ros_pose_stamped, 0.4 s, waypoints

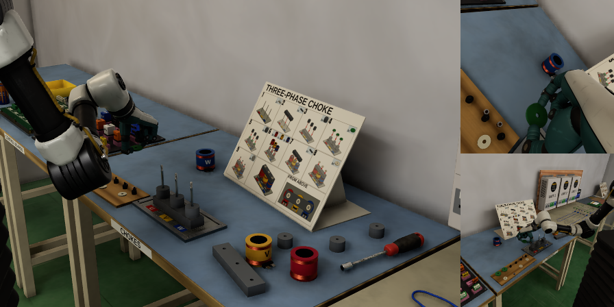R 435 -404 119, 0 0 -100, 79 -61 0, 16, tips 17 25 106, 18 67 108, 6 44 66, -10 42 59, -22 41 54. Base. Camera -1042 -489 663, 93 -10 -35, -11 -99 -1
pose: {position: {x: 0.4347, y: -0.4041, z: 0.1189}, orientation: {x: 0.898, y: 0.439, z: 0.001, w: 0.001}}
gripper: {position: 0.0159}
thumb: {thumb_x: 0.0170, thumb_y: 0.0246, thumb_z: 0.1063}
index: {index_x: 0.0176, index_y: 0.0671, index_z: 0.1077}
middle: {middle_x: 0.0064, middle_y: 0.0439, middle_z: 0.0664}
ring: {ring_x: -0.0104, ring_y: 0.0416, ring_z: 0.0594}
little: {little_x: -0.0219, little_y: 0.0406, little_z: 0.0535}
base: {forward: 0.0000, left: 0.0000, turn_left: 0.000}

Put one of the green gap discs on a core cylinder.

pose: {position: {x: 0.3537, y: -0.4732, z: 0.1318}, orientation: {x: 0.955, y: 0.297, z: 0.000, w: -0.003}}
gripper: {position: 0.0128}
thumb: {thumb_x: 0.0167, thumb_y: 0.0259, thumb_z: 0.1054}
index: {index_x: 0.0182, index_y: 0.0631, index_z: 0.1064}
middle: {middle_x: 0.0064, middle_y: 0.0439, middle_z: 0.0670}
ring: {ring_x: -0.0105, ring_y: 0.0418, ring_z: 0.0593}
little: {little_x: -0.0216, little_y: 0.0406, little_z: 0.0534}
base: {forward: 0.0001, left: 0.0000, turn_left: 0.000}
